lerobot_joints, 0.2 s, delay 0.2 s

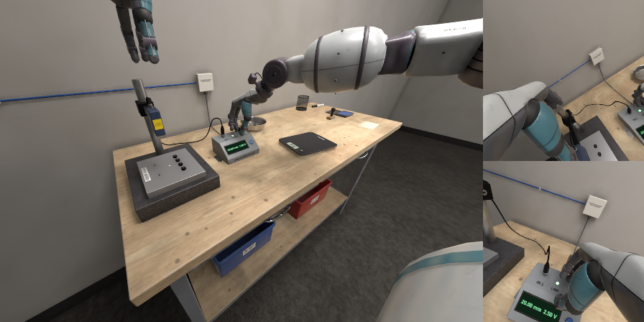R joints 6 116 27 103 106 -41 32, 764 -408 103, 0 26 -96, 100 0 0, 36, tips 22 30 153, 30 86 154, 6 86 154. L joints 152 12 -76 84 78 -100 69, 743 -136 360, 0 0 -100, -100 0 0, 119, tips 21 14 152, 30 -130 154, 6 -130 154. Torso joints 292. Camera 246 -52 360, 67 -49 -55, -59 -81 0
{"right_j1.pos": 5.5, "right_j2.pos": 115.7, "right_j3.pos": 27.4, "right_j4.pos": 103.4, "right_j5.pos": 105.7, "right_j6.pos": -40.8, "right_j7.pos": 32.0, "right_grip.pos": 30, "right_thumb_x.pos": 21.5, "right_thumb_y.pos": 29.6, "right_thumb_z.pos": 153.5, "right_index_x.pos": 30.1, "right_index_y.pos": 85.6, "right_index_z.pos": 154.2, "right_middle_x.pos": 6.4, "right_middle_y.pos": 86.2, "right_middle_z.pos": 154.1, "left_j1.pos": 151.6, "left_j2.pos": 12.4, "left_j3.pos": -76.3, "left_j4.pos": 84.0, "left_j5.pos": 78.0, "left_j6.pos": -99.9, "left_j7.pos": 69.3, "left_grip.pos": 100, "left_thumb_x.pos": 21.5, "left_thumb_y.pos": 13.6, "left_thumb_z.pos": 151.9, "left_index_x.pos": 29.9, "left_index_y.pos": -129.6, "left_index_z.pos": 153.6, "left_middle_x.pos": 5.8, "left_middle_y.pos": -130.2, "left_middle_z.pos": 154.5, "t1.pos": 291.6}

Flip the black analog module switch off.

{"right_j1.pos": 5.5, "right_j2.pos": 115.2, "right_j3.pos": 27.4, "right_j4.pos": 102.8, "right_j5.pos": 106.0, "right_j6.pos": -41.3, "right_j7.pos": 31.1, "right_grip.pos": 30, "right_thumb_x.pos": 21.6, "right_thumb_y.pos": 29.6, "right_thumb_z.pos": 153.5, "right_index_x.pos": 30.1, "right_index_y.pos": 85.7, "right_index_z.pos": 154.3, "right_middle_x.pos": 6.1, "right_middle_y.pos": 86.5, "right_middle_z.pos": 154.3, "left_j1.pos": 151.7, "left_j2.pos": 12.4, "left_j3.pos": -76.3, "left_j4.pos": 84.0, "left_j5.pos": 78.0, "left_j6.pos": -99.9, "left_j7.pos": 69.3, "left_grip.pos": 100, "left_thumb_x.pos": 21.5, "left_thumb_y.pos": 13.6, "left_thumb_z.pos": 151.9, "left_index_x.pos": 29.9, "left_index_y.pos": -129.6, "left_index_z.pos": 153.6, "left_middle_x.pos": 5.8, "left_middle_y.pos": -130.2, "left_middle_z.pos": 154.5, "t1.pos": 291.5}
